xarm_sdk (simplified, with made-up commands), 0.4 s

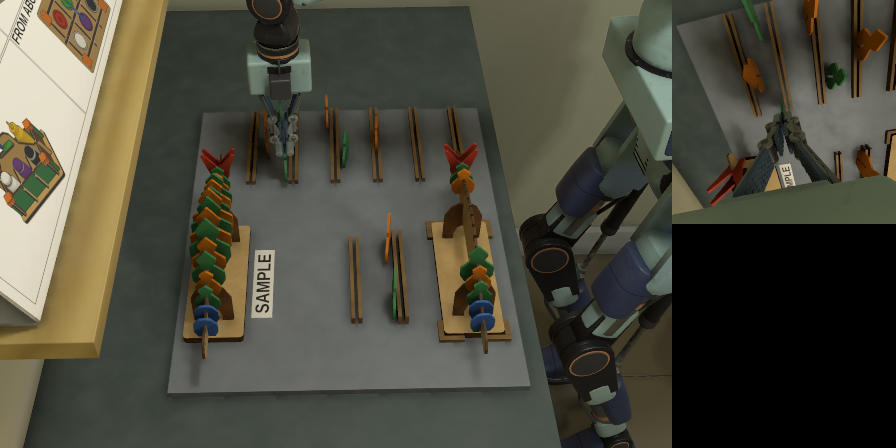R 648 -5 97, 0 0 -100, -100 2 0, 3. Base. Camera 672 1150 1097, -6 -69 -72, -99 10 -1
arm.set_servo_cartesian([648.3, -5.4, 96.7, 179.9, 0.2, -91.3])
arm.set_gripper_position(17)
base.move(0.0, 0.0, 0.0)

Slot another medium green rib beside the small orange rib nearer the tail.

arm.set_servo_cartesian([611.9, 16.9, 143.3, 179.7, 0.2, -77.8])
arm.set_gripper_position(0)
